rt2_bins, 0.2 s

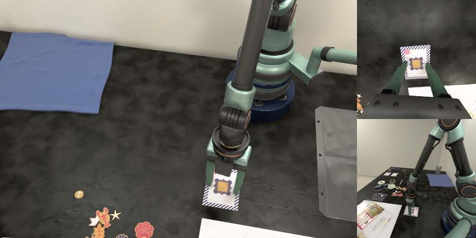R 248 163 13, 0 0 -100, -58 81 0, 50. Camera 580 477 766, -36 -53 -76, -83 56 0

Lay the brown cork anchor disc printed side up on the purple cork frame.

0 129 128 132 128 128 128 77
